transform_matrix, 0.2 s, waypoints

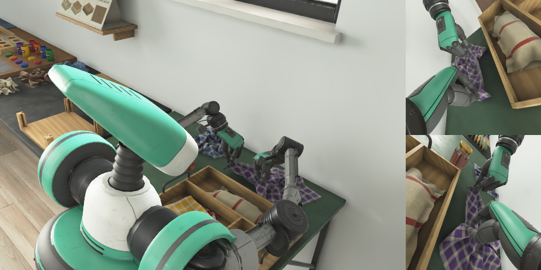R 662 36 70, 7 -2 -100, 24 97 0, 0, tips 16 40 123, 17 54 124, 6 45 63, -10 43 56, -22 41 51. L 661 183 69, 6 2 -100, -24 97 0, 0, tips 15 -38 126, 16 -52 126, 6 -45 63, -10 -43 56, -22 -42 51. Base. Camera -265 -534 888, 62 59 -52, 70 -71 5
right matrix: -0.967 0.243 0.071 0.662 0.242 0.970 -0.022 0.036 -0.074 -0.004 -0.997 0.070; gripper: 0.000; thumb: 0.016 0.040 0.123; index: 0.017 0.054 0.124; middle: 0.006 0.045 0.063; ring: -0.010 0.043 0.056; little: -0.022 0.041 0.051
left matrix: -0.968 -0.244 0.062 0.661 -0.244 0.970 0.015 0.183 -0.064 0.000 -0.998 0.069; gripper: 0.000; thumb: 0.015 -0.038 0.126; index: 0.016 -0.052 0.126; middle: 0.006 -0.045 0.063; ring: -0.010 -0.043 0.056; little: -0.022 -0.042 0.051
base: 0.000 0.000 0.000

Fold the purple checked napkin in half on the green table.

right matrix: -0.967 0.243 0.075 0.662 0.242 0.970 -0.023 0.036 -0.078 -0.004 -0.997 0.086; thumb: 0.017 0.052 0.119; index: 0.019 0.043 0.119; middle: 0.006 0.044 0.064
left matrix: -0.967 -0.244 0.066 0.661 -0.244 0.970 0.015 0.183 -0.068 -0.002 -0.998 0.085; thumb: 0.017 -0.059 0.118; index: 0.020 -0.034 0.118; ring: -0.011 -0.043 0.056; little: -0.021 -0.041 0.052
